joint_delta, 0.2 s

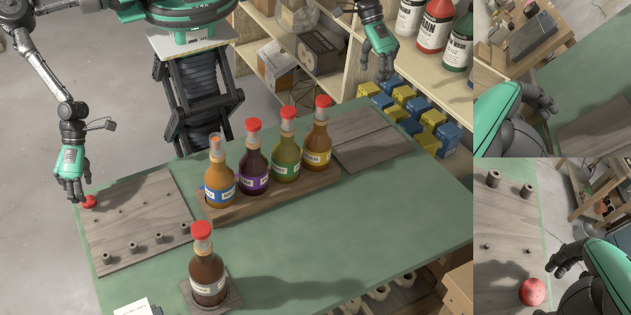R joints 62 94 -88 110 41 -45 73, 408 -494 63, -2 -1 -100, 86 -51 -1, 49, tips 15 14 124, 24 79 126, 6 79 125, -10 41 66, -22 39 59. L joints 98 76 -91 107 -109 64 -140, 521 342 257, 0 -1 -100, -100 -7 0, 53, tips 15 -13 124, 24 -80 126, 7 -81 125, -10 -40 66, -22 -40 59. Torso joints 343. Base. Camera 1367 -437 1043, -65 27 -71, 41 91 -3

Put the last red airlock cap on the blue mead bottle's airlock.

R494490495491487506512500t500500500i500500500m500500500l501500500 L500500500500500500500499t500500500i500500500m500500500r500500499l500500500 B500500500
